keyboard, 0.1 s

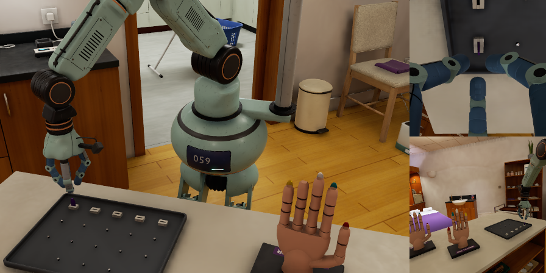R -325 602 857, 1 100 0, -71 1 -71, 19, tips 0 -18 147, 15 9 146, -15 9 147. Base. Camera 684, 1 48 88, 100 -1 0

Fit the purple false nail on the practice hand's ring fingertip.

> a1 f4
